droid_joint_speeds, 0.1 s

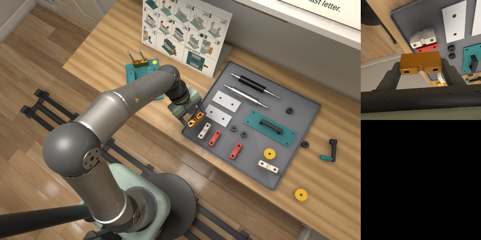R joints -22 18 -14 116 -24 61 -51, 445 -25 153, -12 -45 -89, 96 -27 1, 72. Torso joints 468. Base. Camera 267 -207 958, 17 27 -95, 54 -83 -14

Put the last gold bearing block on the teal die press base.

[-0.30, 0.15, 0.15, -0.54, 0.37, 0.76, 0.53, 0.47, 0.000, 0.000, 0.000, 0.00]
